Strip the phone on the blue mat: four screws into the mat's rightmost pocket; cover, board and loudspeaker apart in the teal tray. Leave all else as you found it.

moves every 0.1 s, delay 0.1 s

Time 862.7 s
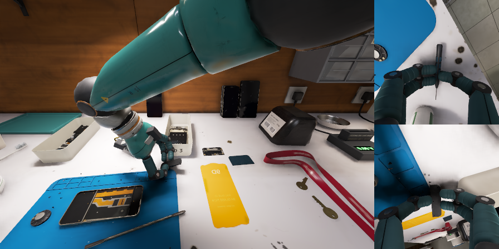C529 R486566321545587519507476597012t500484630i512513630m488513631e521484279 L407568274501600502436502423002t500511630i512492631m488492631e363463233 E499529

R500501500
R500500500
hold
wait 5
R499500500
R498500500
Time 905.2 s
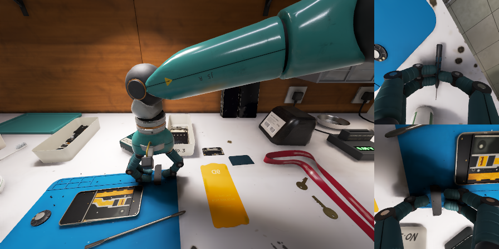C529 R480568312497600500401497487025t500478630i512521630m488520631e548487287 L407568274501600502436502423002t500512630i512492631m488492631e363463233 E499529

hold
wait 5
R499500500500500499500
R499500499500499499500
hold
R500501499
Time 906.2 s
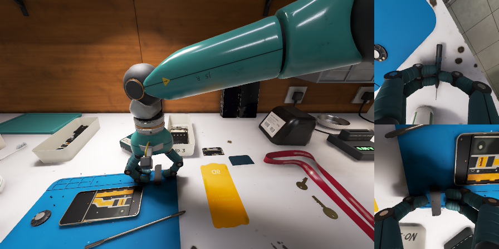C529 R480568312498600500401498487028t500477630i512522630m488522631e548487287 L407568274501600502436502423002t500512630i512492631m488492631e363463233 E499529

R500501500
hold
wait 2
Rt500506500i500495500m500495500
hold
Rt500506500i500495500m500495500
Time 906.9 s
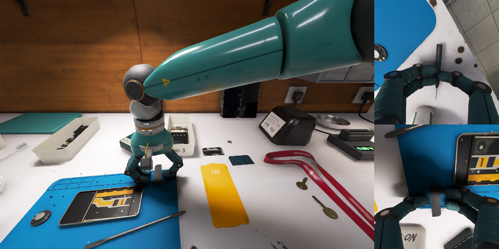C529 R480568312498600500401498487023t500479630i512520631m488520631e548487287 L407568274501600502436502423002t500512630i512492631m488492631e363463233 E499529

Ri500495500m500495500
Rt500502500i500495500m500495500
Rt500502500i500495500m500495500
Rt500503500i500495500m500495500
Rt500499499i500499500m500499500
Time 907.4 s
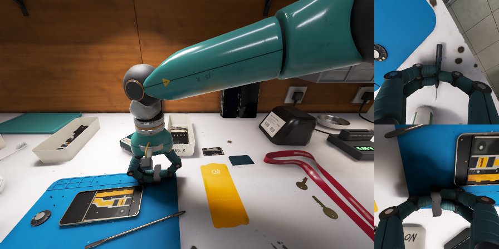C529 R480568312498600500401498486012t500484630i512513631m488513631e548487287 L407568274501600502436502423002t500512630i512492631m488492631e363463233 E499529

Rt500501498i500499499m500498499
Rt500502497i500499498m500498498
Rt500504499i500498499m500497499
Rt500504499
hold
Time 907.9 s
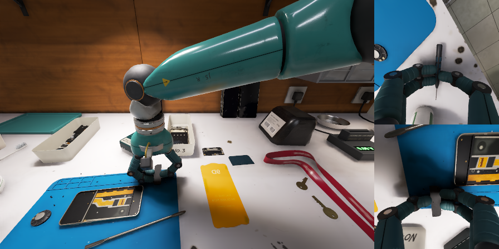C529 R480568312498600500401498486012t500483630i512513631m488513631e548487287 L407568274501600502436502423002t500512630i512492631m488492631e363463233 E499529

hold
R500497500m500497498
R500494500
R500490500
R500489500
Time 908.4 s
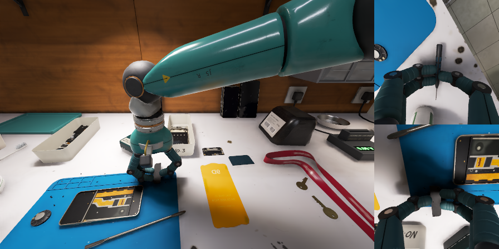C529 R480567312498600500401498486012t500484630i512513631m488513631e548486287 L407568274501600502436502423002t500512630i512492631m488492631e363463233 E499529

R500492500
hold
hold
hold
R500499498502489501500
R499499496504477502500
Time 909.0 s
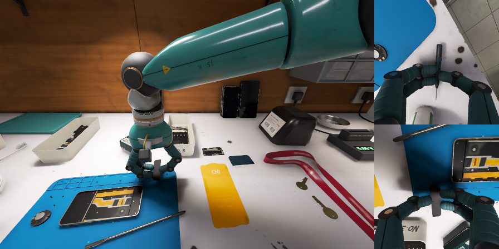C529 R480564312498600500401498487012t500484630i512513631m488513631e549485288 L407568274501600502436502423002t500512630i512492631m488492631e363463233 E499529

R500499496504473503500
R500498497504473503500
R499498496504473502500
R499498496504473502500
R499499496504473503500
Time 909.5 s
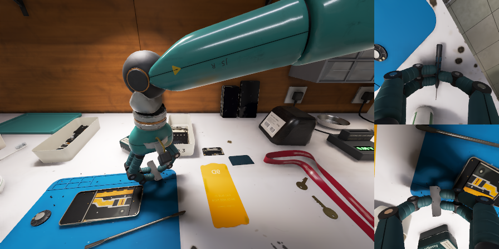C529 R479563310493600505418497443012t500484630i512513631m488513631e553483289 L407568274501600502436502423002t500512630i512492631m488492631e363463233 E499529

R500499496504474503500
R500500496504476506500
R500500496503478509500
R501500497503479510500
R500501497503479510500
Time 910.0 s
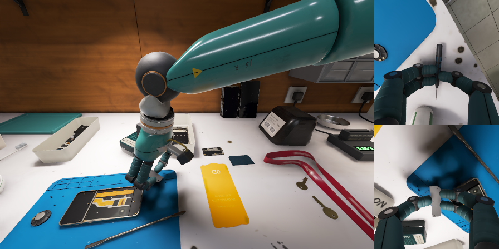C529 R479563308480598506454496412012t500484630i512513631m488513631e560483289 L407568274501600502436502423002t500512630i512492631m488492631e363463233 E499529

R500501497503479510500
R500501497503479510500
R500501497503479510500
R500501497502480510500
R500501499501486508500
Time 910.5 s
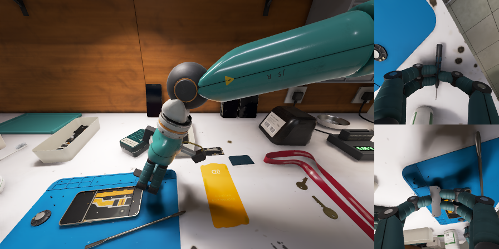C529 R478563306461592500492497400012t500484630i512513631m488513631e570487287 L407568274501600502436502423002t500512630i512492631m488492631e363463233 E499529

R501503500501491506500
R501503500500493505500
R501503500500495505500
R500501501500497503500
hold
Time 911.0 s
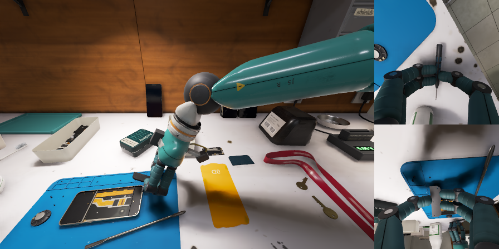C529 R478564306451587493511498401012t500484630i512513631m488513631e574491285 L407568274501600502436502423002t500512630i512492631m488492631e363463233 E499529

hold
hold
R500502499
R500503499
hold
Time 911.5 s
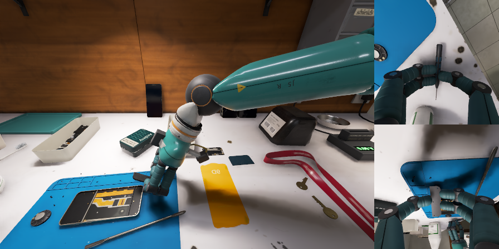C529 R478564306450586492512498401012t500484630i512513631m488513631e574491285 L407568274501600502436502423002t500512630i512492631m488492631e363463233 E499529

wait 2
R500501501
R501501501
R502501501
R502501501
R501501501
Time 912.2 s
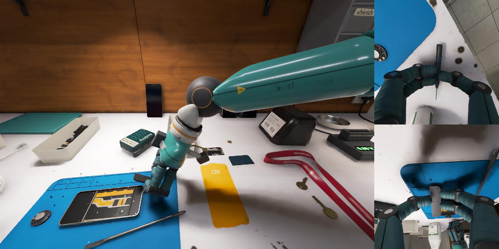C529 R479565306450586492512498401012t500484630i512513631m488513631e575492285 L407568274501600502436502423002t500512630i512492631m488492631e363463233 E499529

R501501502
R501501502
R501501501
R501501500
hold
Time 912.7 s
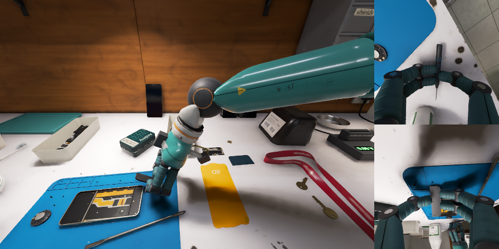C529 R479566307450586492512498401012t500484630i512513631m488513631e575492285 L407568274501600502436502423002t500512630i512492631m488492631e363463233 E499529

hold
hold
R503500501
R506500501
R509500501
R512500501
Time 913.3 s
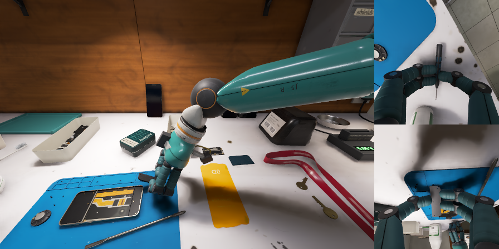C529 R481566307450586492512498401012t500484630i512513631m488513631e576492284 L407568274501600502436502423002t500512630i512492631m488492631e363463233 E499529

R513500501
R513500501
R513500501
R512500501e508495499
R507500501e504495500
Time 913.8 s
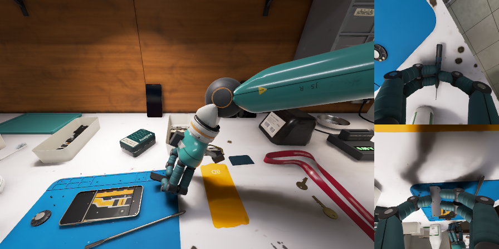C529 R488566307450586492512498401012t500484630i512513631m488513631e582491283 L407568274501600502436502423002t500512630i512492631m488492631e363463233 E499529

Re501498501
hold
hold
hold
hold
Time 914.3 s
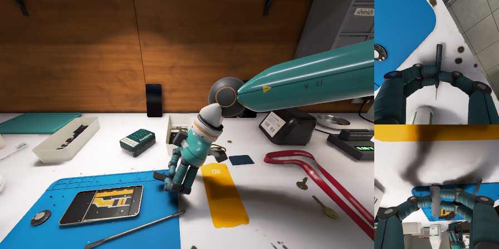C529 R489566308450586492512498401012t500484630i512513631m488513631e583490283 L407568274501600502436502423002t500512630i512492631m488492631e363463233 E499529

hold
hold
R501501500
hold
R502501500
R502501500
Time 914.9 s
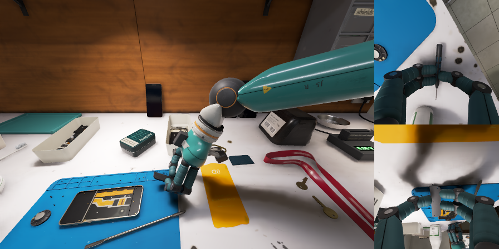C529 R489566308450586492512498401012t500484630i512513631m488513631e583490283 L407568274501600502436502423002t500512630i512492631m488492631e363463233 E499529

R502501500
R504500501
R507500501
R509500501
R508500501
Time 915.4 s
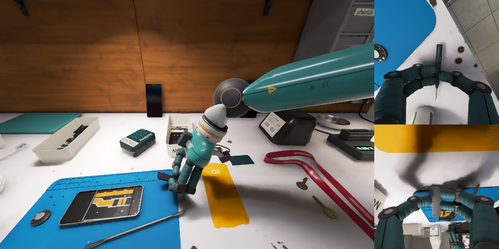C529 R492566308450586492512498401012t500484630i512513631m488513631e585490283 L407568274501600502436502423002t500512630i512492631m488492631e363463233 E499529

hold
R501500500
hold
hold
R500496500
R499492500500498499500
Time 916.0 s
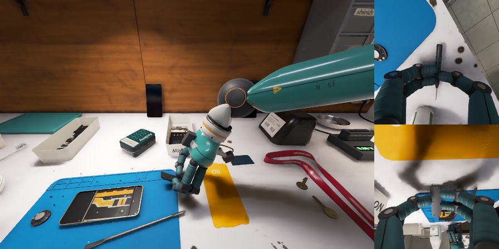C529 R493566308450586492512498401012t500484630i512513631m488513631e586490282 L407568274501600502436502423002t500512630i512492631m488492631e363463233 E499529

R501491501502491493500
R504493501503484487500
R505493502504480484500
R505494501505478484500
R507497501506475487500
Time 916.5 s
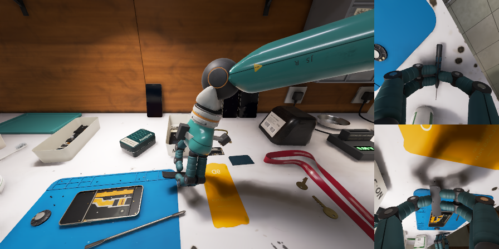C529 R495562308470594487536499407012t500484630i512513631m488513631e580484286 L407568274501600502436502423002t500512630i512492631m488492631e363463233 E499529

R508499501507471490500
R508500501507470492500
R507500500507469493500
R507500500507469493500
R507500500507470493500
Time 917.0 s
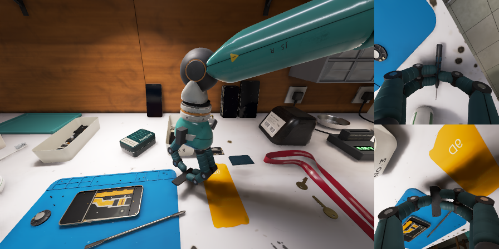C529 R500562309493599490579499439012t500484630i512513631m488513631e571478290 L407568274501600502436502423002t500512630i512492631m488492631e363463233 E499529

R507503500506472495500
R507505501504475498500
R507505500503476499500
R506505500503478499500
R503503500502486499500
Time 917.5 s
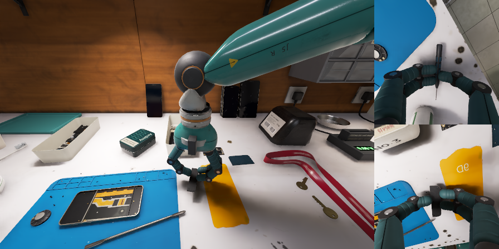C529 R504564309502600498599498485012t500484630i512513631m488513631e569475290 L407568274501600502436502423002t500512630i512492631m488492631e363463233 E499529

R501502500501495500500
R500500500
hold
R500501501500501500500
R497505508500503500500
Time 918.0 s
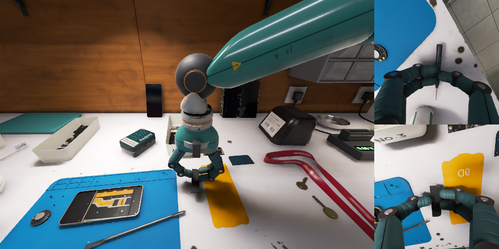C529 R505564309502600500600498493012t500484630i512513631m488513631e569475290 L407568274501600502436502423002t500512630i512492631m488492631e363463233 E499529

R494510514500505500500
R495510510500504500500
R498508504
hold
hold
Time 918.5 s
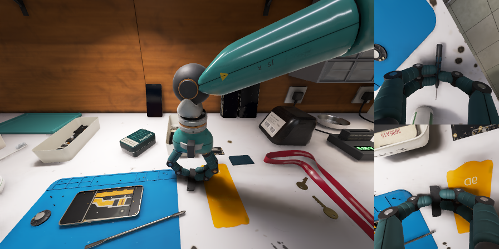C529 R503568313503600500599497488012t500484630i512513631m488513631e566479290 L407568274501600502436502423002t500512630i512492631m488492631e363463233 E499529

hold
R500501500
R500503500
R500504500
R500504500
R500500500
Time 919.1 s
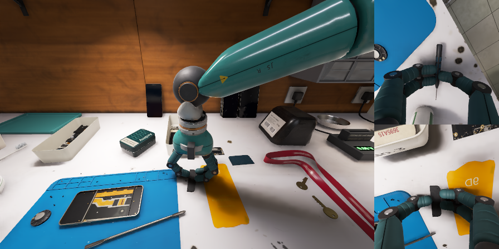C529 R503569314502600500599498488012t500484630i512513631m488513631e566479290 L407568274501600502436502423002t500512630i512492631m488492631e363463233 E499529

hold
hold
hold
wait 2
Rt500502499i500498499m500498499
Rt500501500i500499500m500499500
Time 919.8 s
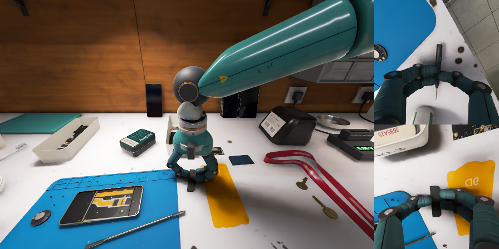C529 R503569314502600500599498488012t500484630i512513631m488513631e566479290 L407568274501600502436502423002t500512630i512492631m488492631e363463233 E499529

R500500499t500499500i500501500m500501500
Rt500497500i500503500m500503500
Rt500496500i500505500m500504500
Rt500492500i500510500m500510500
hold
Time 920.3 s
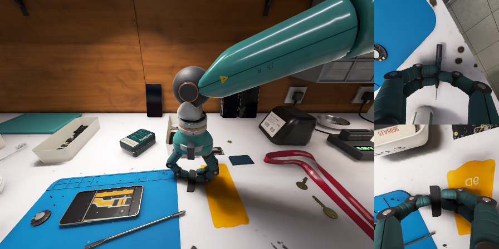C529 R503569313502600500599498488018t500481630i512516631m488516631e566479290 L407568274501600502436502423002t500512630i512492631m488492631e363463233 E499529

hold
hold
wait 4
R500499500
R500498499
R499498496t500501499
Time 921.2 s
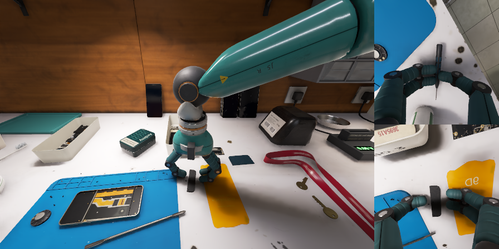C529 R503569313502600500599498488032t500475630i512524631m488524631e566479290 L407568274501600502436502423002t500512630i512492631m488492631e363463233 E499529

R498499494
R498499492
R498499493
hold
hold
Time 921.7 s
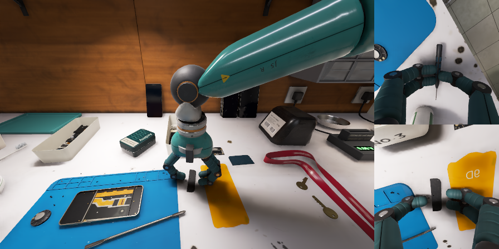C529 R502568310502600500599498488031t500476629i512524631m488524631e566479290 L407568274501600502436502423002t500512630i512492631m488492631e363463233 E499529

hold
R500501500
R500503499
R500504499
R500504500
R500503500
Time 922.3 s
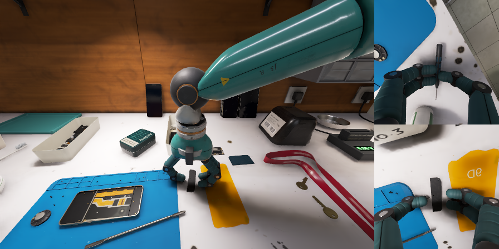C529 R502570310502600500599498488031t500476629i512524631m488524631e566479290 L407568274501600502436502423002t500512630i512492631m488492631e363463233 E499529

R500503500
R500500500
hold
Rt500499501
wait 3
Rt500505500i500495500m500495500
hold
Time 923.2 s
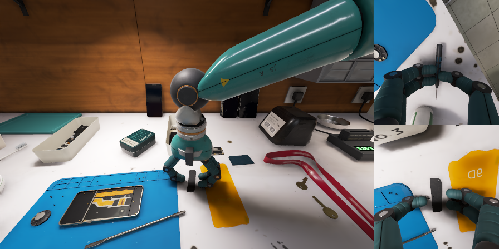C529 R502570310502600500599498488031t500476629i512524631m488524631e566479290 L407568274501600502436502423002t500512630i512492631m488492631e363463233 E499529

Ri500495500m500495500
Rt500503500i500495500m500495500
Ri500495500m500495500
Rt500502500i500495500m500495500
Rt500503500i500495500m500495500
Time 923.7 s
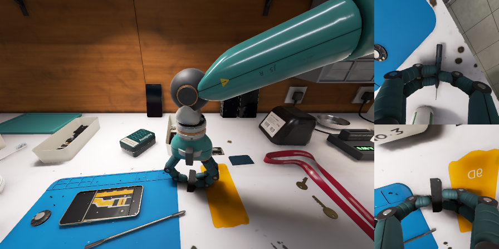C529 R502570310502600500599498488018t500481629i512516631m488516631e566479290 L407568274501600502436502423002t500512630i512492631m488492631e363463233 E499529

Rt500499500i500499500m500499500
Rt500501499i500499499m500499499
hold
Rt500503499i500498499m500498499
hold
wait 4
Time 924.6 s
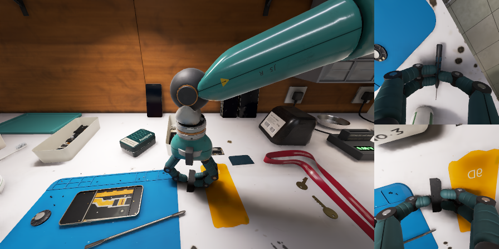C529 R502570310502600500599498488016t500481630i512514631m488514631e566479290 L407568274501600502436502423002t500512630i512492631m488492631e363463233 E499529

hold
hold
hold
hold
hold
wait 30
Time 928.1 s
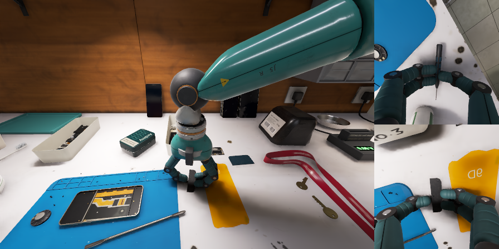C529 R502570310502600500599498488015t500482630i512514631m488514631e566479290 L407568274501600502436502423002t500512630i512492631m488492631e363463233 E499529

Rt500503499
hold
hold
hold
Rt500502498
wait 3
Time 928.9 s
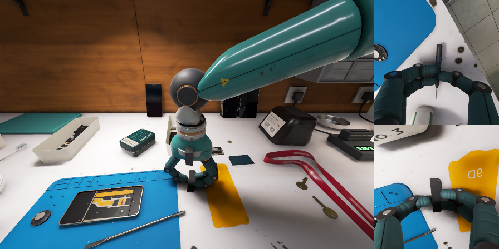C529 R502570310502600500599498488015t500482629i512514631m488514631e566479290 L407568274501600502436502423002t500512630i512492631m488492631e363463233 E499529

R500497500
R500494500
R500489500
R500487500
R500490501
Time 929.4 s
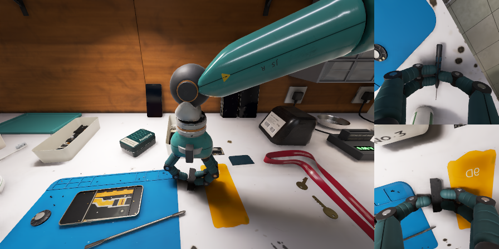C529 R502567310502600500599498488015t500482629i512514631m488514631e566478290 L407568274501600502436502423002t500512630i512492631m488492631e363463233 E499529

hold
hold
hold
hold
hold
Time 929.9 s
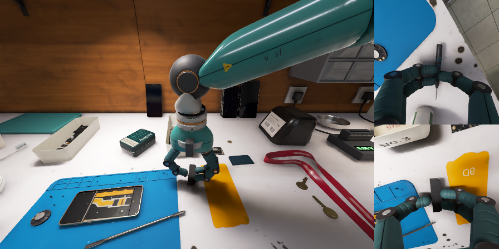C529 R502565310502600500599498488016t500482629i512514631m488514631e567476290 L407568274501600502436502423002t500512630i512492631m488492631e363463233 E499529

R490498502500493500500
R479496505499487500500m500498499
R475496507499484500500
R477498507500485501500
R486500504501490501500
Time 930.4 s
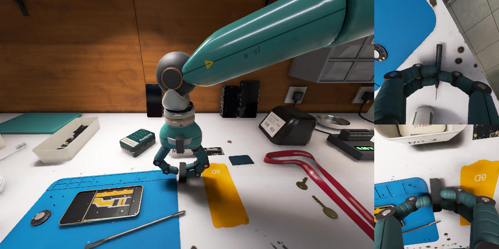C529 R495564312503600499600498504016t500481629i512514631m488515631e560477291 L407568274501600502436502423002t500512630i512492631m488492631e363463233 E499529

hold
R500500501
hold
hold
hold
